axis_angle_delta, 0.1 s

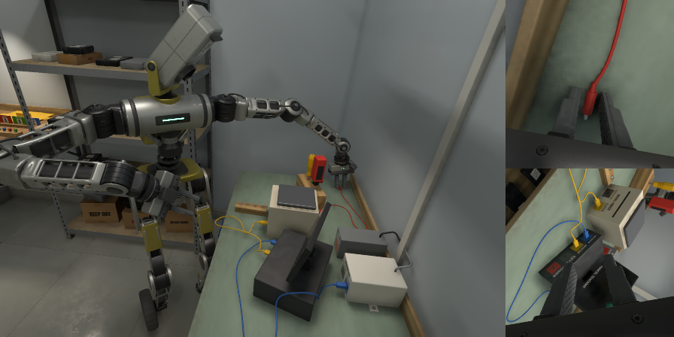R 408 -49 240, 0 79 -61, -44 55 71, 33. L 277 734 18, 13 8 -99, -41 -90 -12, 23. Base. Camera 1020 -239 697, -75 47 -47, 51 86 5

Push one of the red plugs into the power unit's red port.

right position: 0.0 0.0 -0.1; rotation: -0.40 0.90 0.18 0.1
left position: 0.0 0.0 -0.3; rotation: 0.51 -0.72 -0.47 0.1
base: 0.0 0.0 0.0
